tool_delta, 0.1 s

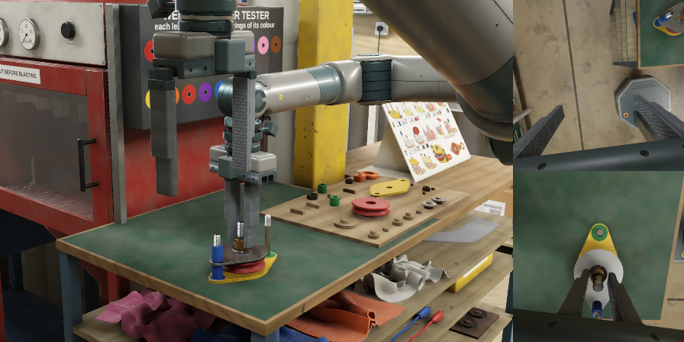R -21 411 1103, 0 100 0, 70 0 -72, 34. L -57 192 738, 0 100 0, 58 0 81, 128. Base. Camera 474, 0 25 97, 100 -2 0

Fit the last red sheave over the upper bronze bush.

R503500496 L500500500500500500500 B500500500
